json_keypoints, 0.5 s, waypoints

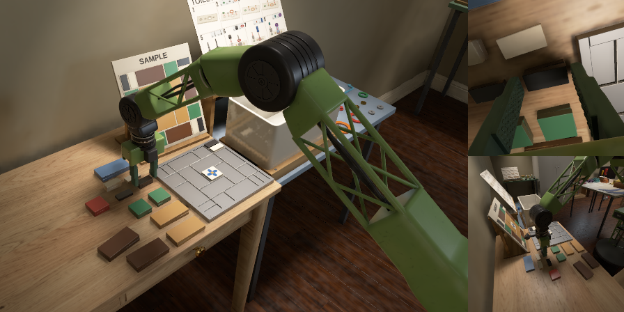R 1028 49 19, -1 1 -100, -8 -100 -1, 53. Base. Camera 242 667 890, 48 -63 -61, -74 -66 10
{"arm": {"points": [1028.6, 47.9, 139.5, 1031.0, 85.3, 19.7, 1024.9, 12.2, 19.3]}, "base": [0.0, 0.0, 0.000]}

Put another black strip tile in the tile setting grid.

{"arm": {"points": [1028.2, 47.8, 137.1, 1029.7, 76.6, 17.3, 1025.6, 20.4, 17.0]}, "base": [0.1, -0.1, 0.000]}
